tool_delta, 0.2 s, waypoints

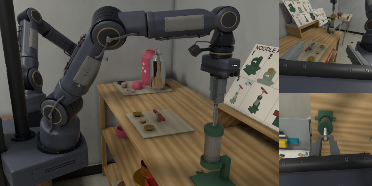R 229 250 764, 0 100 0, -44 0 90, 18. L -227 261 1417, 66 13 -74, -75 5 -66, 110. Base. Camera 546, 0 30 96, 100 0 0

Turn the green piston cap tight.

R500500500500500403500 L500500500500500500500 B500500500
